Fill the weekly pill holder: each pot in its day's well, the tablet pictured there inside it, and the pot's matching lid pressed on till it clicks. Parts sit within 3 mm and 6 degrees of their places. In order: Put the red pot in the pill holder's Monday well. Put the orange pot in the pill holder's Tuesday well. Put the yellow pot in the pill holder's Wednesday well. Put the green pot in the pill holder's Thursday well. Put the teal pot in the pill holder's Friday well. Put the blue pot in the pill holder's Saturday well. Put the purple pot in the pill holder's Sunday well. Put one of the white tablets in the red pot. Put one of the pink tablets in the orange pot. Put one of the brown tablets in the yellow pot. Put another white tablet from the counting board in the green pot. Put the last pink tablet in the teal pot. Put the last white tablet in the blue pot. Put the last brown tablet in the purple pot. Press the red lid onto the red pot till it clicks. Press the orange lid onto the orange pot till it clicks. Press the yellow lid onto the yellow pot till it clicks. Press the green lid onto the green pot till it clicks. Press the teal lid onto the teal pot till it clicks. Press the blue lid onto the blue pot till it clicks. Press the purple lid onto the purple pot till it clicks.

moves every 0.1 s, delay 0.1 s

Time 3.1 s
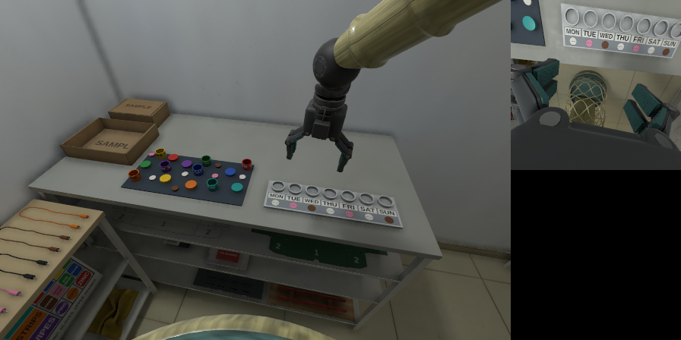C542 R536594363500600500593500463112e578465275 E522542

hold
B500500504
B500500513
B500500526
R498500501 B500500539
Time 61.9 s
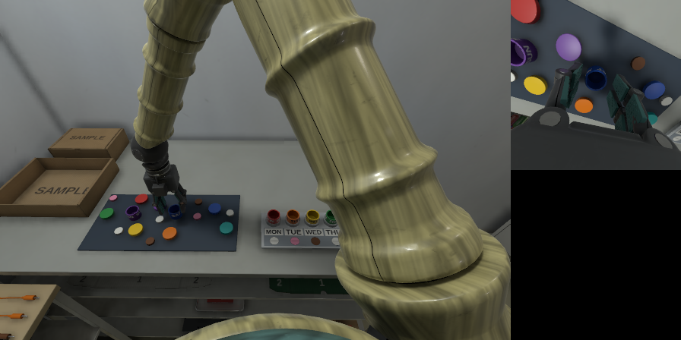C542 R432646367500600500599500510054e493489336 E476542

R500506499
hold
hold
R500500500500500500476
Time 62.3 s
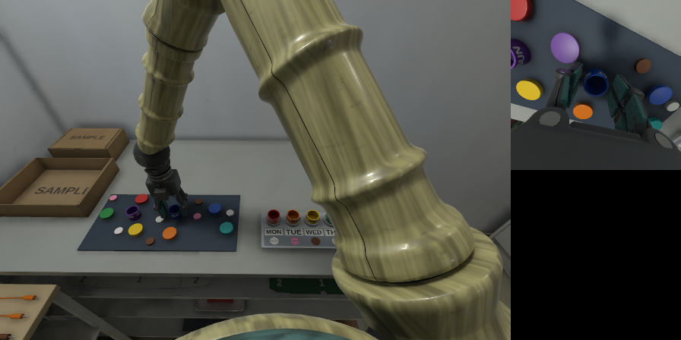C542 R432650367500600500599500510054e491491337 E476542

hold
hold
hold
R500499500
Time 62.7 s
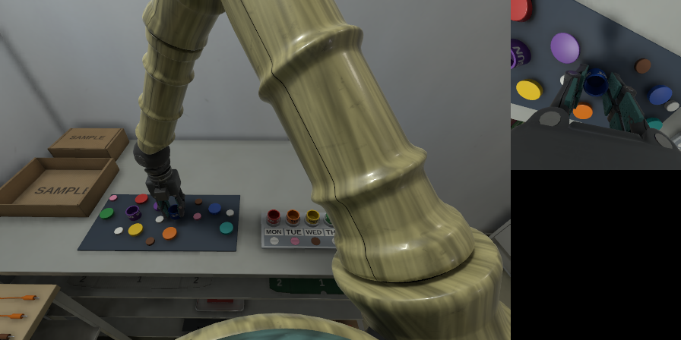C542 R432650367500600500599500510037e492491337 E476542

R500491500
R502481499
R512472499500500500490
R523470498
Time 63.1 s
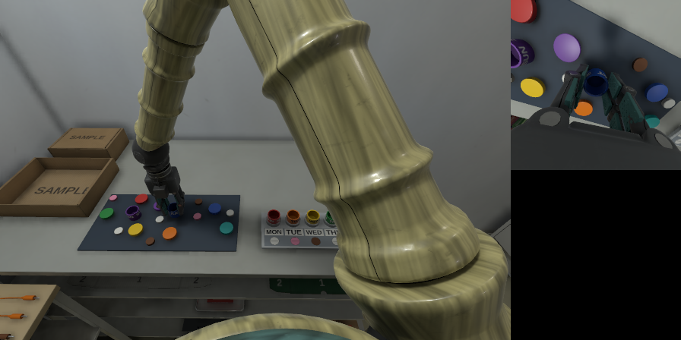C542 R433646366500600500599500510037e494488335 E476542

R537479498
R547491498
R551498498e536487502
R553499497e535489502
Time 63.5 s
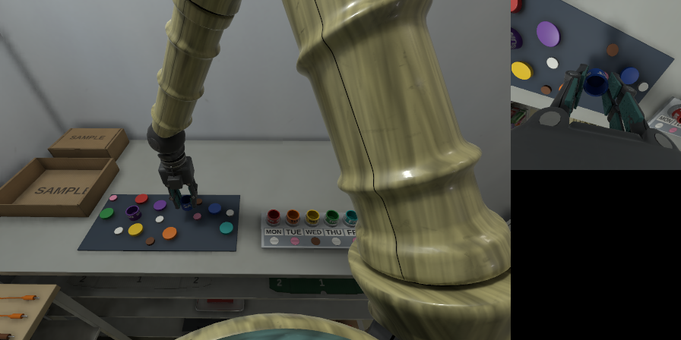C542 R447637366499600500599501511036e507479332 E476542

R553500497e532489500
R552500497e531490499
R552500498e531491498
R552500498e531491497
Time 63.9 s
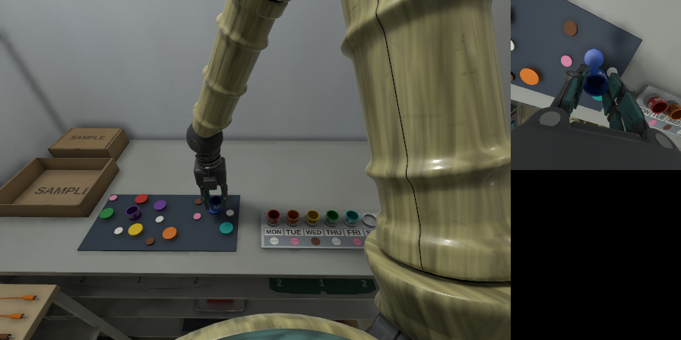C542 R470637365499600500599501511036e522474333 E476542

R552500497e531492496
R552500497e532493496
R552500498500500500500e533494495
R552500498e533494495
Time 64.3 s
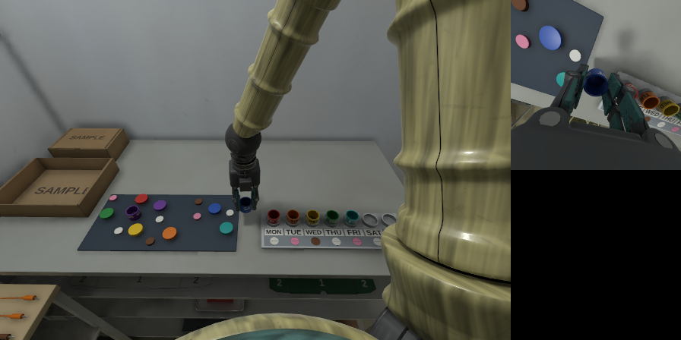C542 R493637364499600500599501510036e537471332 E476542

R552500498
R552500497
R552499498
R552499498
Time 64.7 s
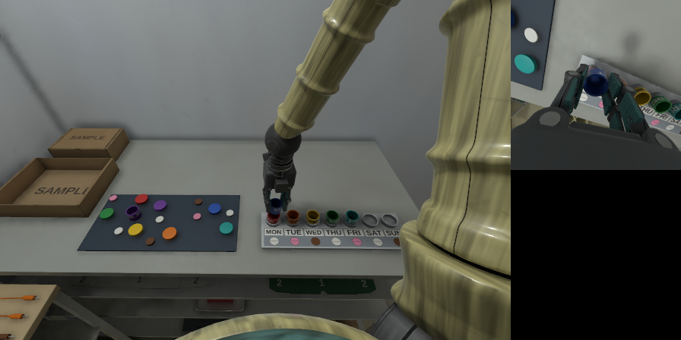C542 R517637364498600500599502511036e553469329 E476542

R552500498e538499491
R553500498e539501489
R553500498
R552500498
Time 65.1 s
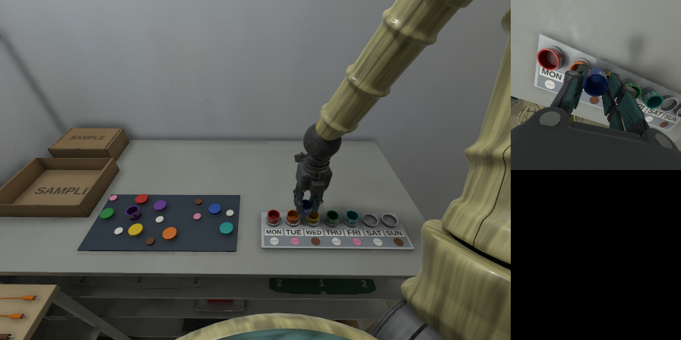C542 R540637363498600500599502511036e572469325 E476542

R552499498
R552499498
R553500498e541505481
R552500499e533505482
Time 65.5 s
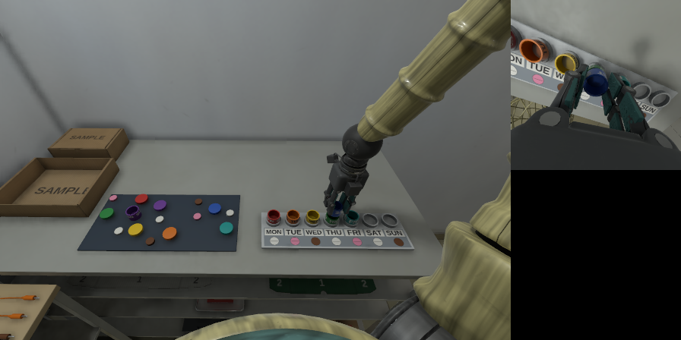C542 R563637362498600500599502511036e590470318 E476542

R549501499499500499500e513500488
R544502499e499498496
R534507500e494500506
R524512501
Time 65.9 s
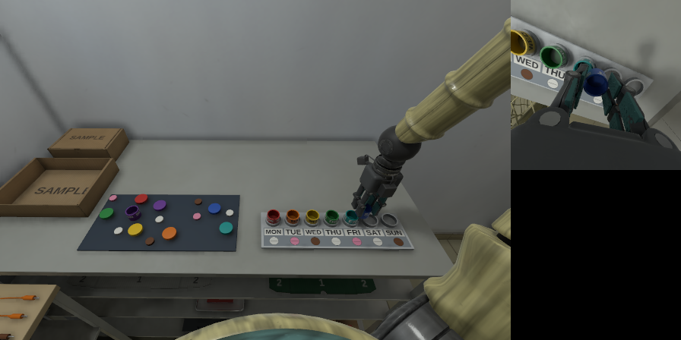C542 R584638361498600499599502511036e600471312 E476542

R513513501
R504511500
hold
R499500500
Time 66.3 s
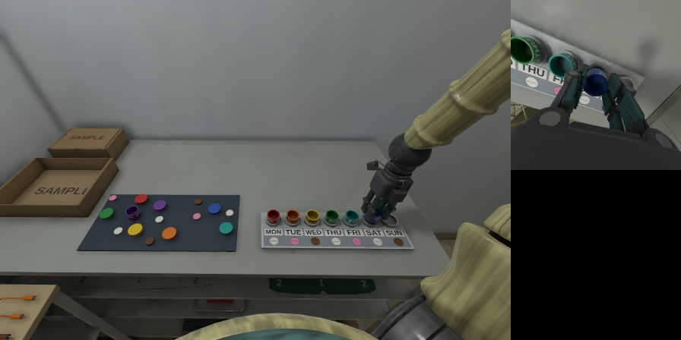C542 R590643361499600499599501511036e599474317 E476542

R500499500
hold
hold
hold
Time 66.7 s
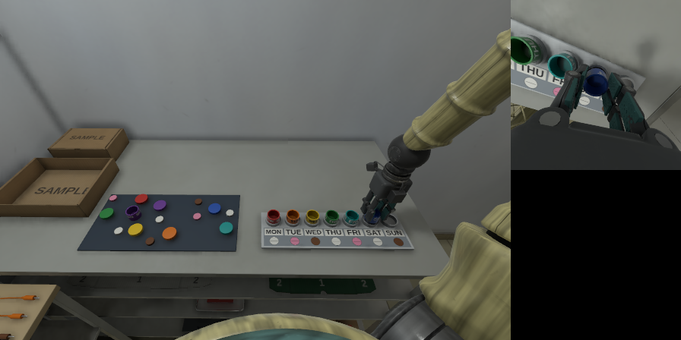C542 R590643361499600500599501511036e599474317 E476542

hold
hold
hold
R500501500
R499502500
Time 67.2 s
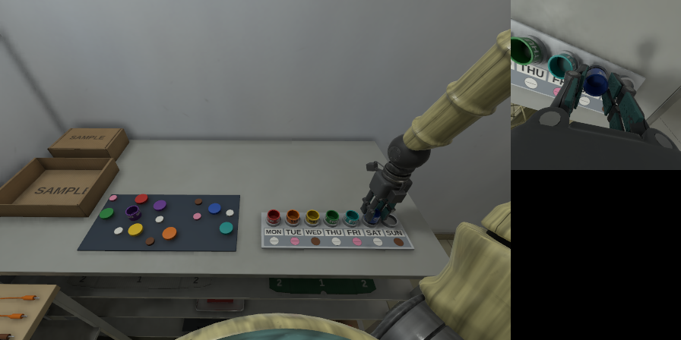C542 R590643361499600499599501511036e599474317 E476542

R499503500
R500504500
R500504500
R500505499
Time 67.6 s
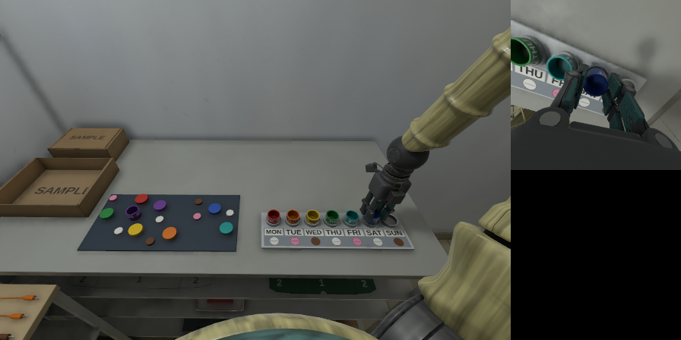C542 R590645361499600499599501511036e599475319 E476542

R499505499
R499499500
hold
R500500500
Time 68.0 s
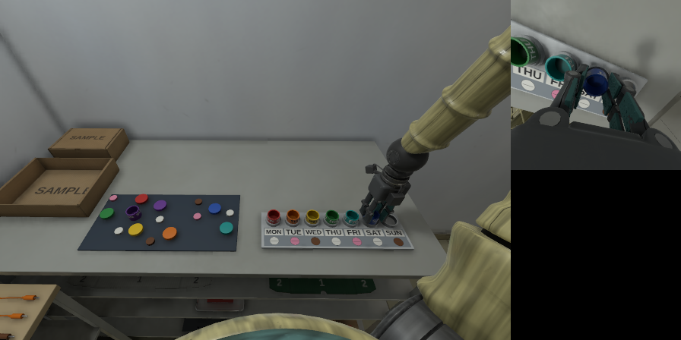C542 R590645362499600500599501511036e598475320 E476542

hold
hold
hold
hold
R500499499
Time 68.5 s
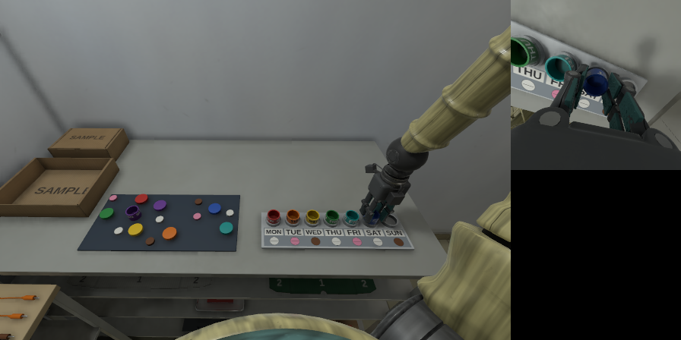C542 R590645361499600499599501511036e598475320 E476542

hold
R500501499
R500504499
R500505500
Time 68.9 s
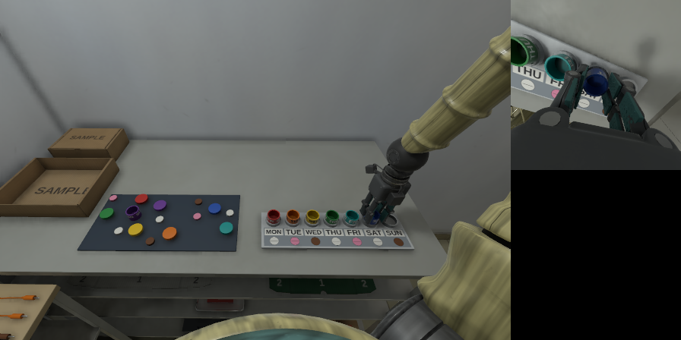C542 R591646361499600500599501511036e599475320 E476542

R500504500
R499502500
hold
hold
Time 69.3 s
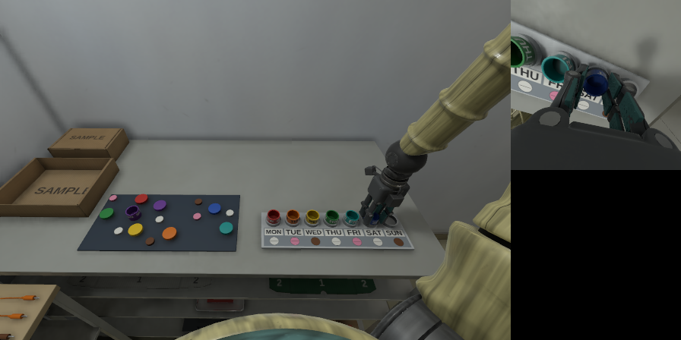C542 R590647361500600499599501511036e598476322 E476542

hold
R500500500500500500510
R500500500501500500509
hold
hold
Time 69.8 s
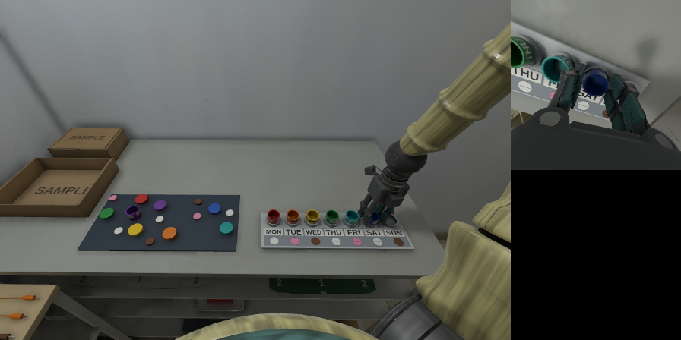C542 R591648361499600500599501511046e598476322 E476542

R500496499
R499488499
R496479499
R490474500
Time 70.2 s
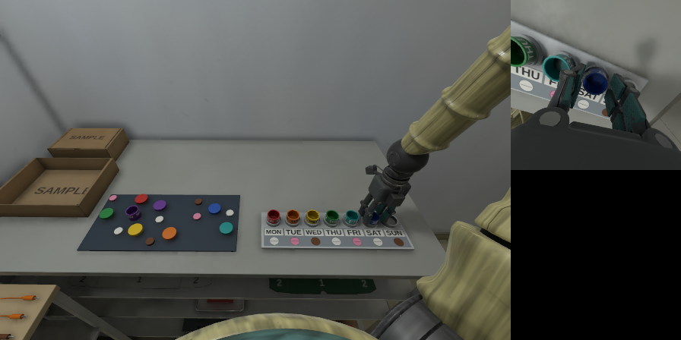C542 R590645361499600500599501511046e598475319 E476542

R481475500
R468485501
R457496502
R450500502e465496517
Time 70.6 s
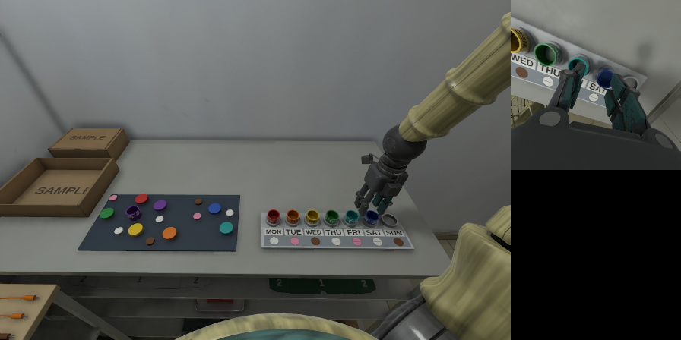C542 R582636362500600501599500511046e593468313 E476542

R447500501e464496516
R447499501e462497514
R446499502e462498512
R445500502e463499511
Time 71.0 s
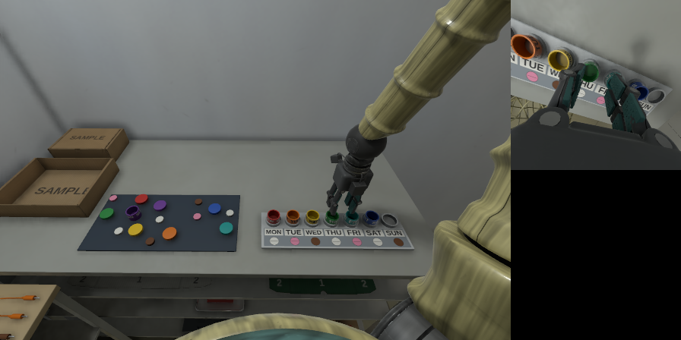C542 R560636362500600500599500511046e575466320 E476542

R446500501500500501509e464500510
R446499501e464500508
R446499502500500501500e465501507
R446500502e466502506
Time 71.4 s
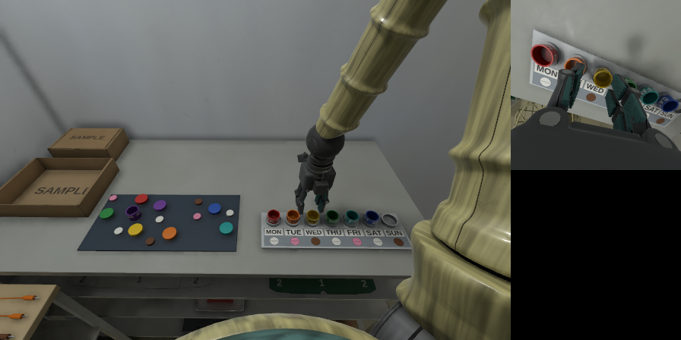C542 R536636362500600500599500511055e556466324 E476542

R446500502e467503504
R446499502e467504503
R446499502e468504503
R446499503e468505503
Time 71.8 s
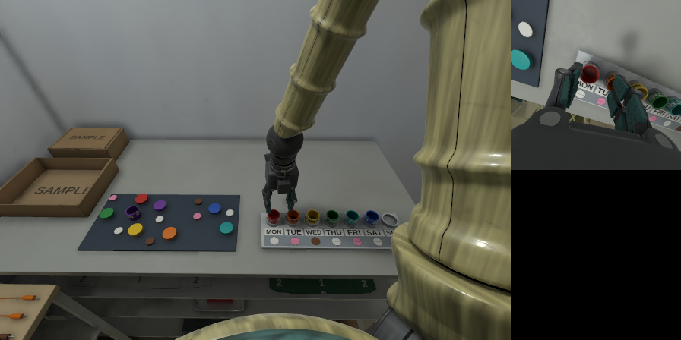C542 R513636363501600500599500511055e539467325 E476542

R446500503e468506502
R446500502e469507501
R445499502e470507500
R445499503e470508500
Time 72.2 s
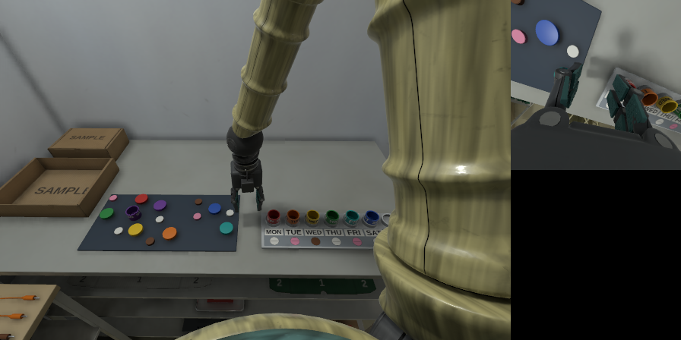C542 R489636363500600500599500511055e524469325 E476542

R446499503e470509500
R446499502e470509499
R445500502e470510499
R446500502e470512499
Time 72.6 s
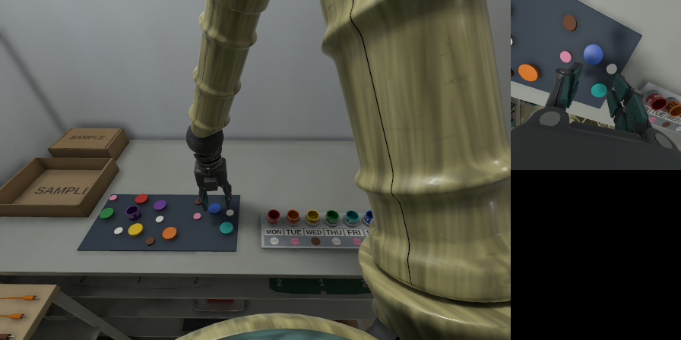C542 R466636364500600500599500511055e509472324 E476542

R446499503e471512499
R446499503e471513499
R446500502e471514498
R447500501e471515498
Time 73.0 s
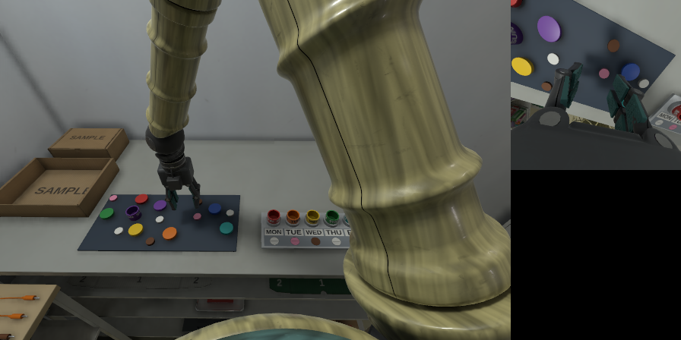C542 R442636364500600500599500511055e496478323 E476542

R447499502e472516497
R446500502e472517498
R448500502e472518498
R452500501e477518501
